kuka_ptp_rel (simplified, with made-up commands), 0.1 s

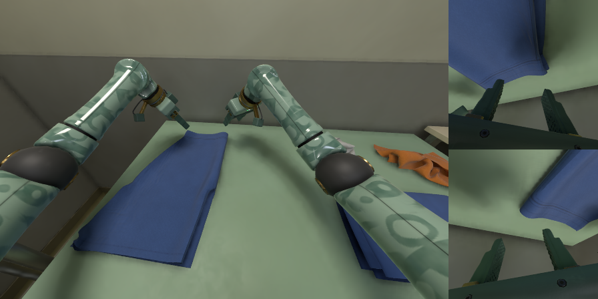R joints 91 2 -39 58 74 -100 29, 765 -33 901, 47 33 -82, -59 81 -1, 56. L joints 96 21 -48 56 103 -102 6, 754 165 898, 32 -40 -86, 78 62 0, 56. Torso joints 151. Base. Head 0 40. Camera 243 0 1190, 76 0 -64, 0 -100 0

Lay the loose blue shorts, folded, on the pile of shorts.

R: PTP_REL {A1 0.19, A2 -1.05, A3 -0.02, A4 -2.18, A5 0.08, A6 1.40, A7 -3.07}
L: PTP_REL {A1 0.25, A2 -1.08, A3 0.53, A4 -3.18, A5 -0.36, A6 1.05, A7 -3.22}
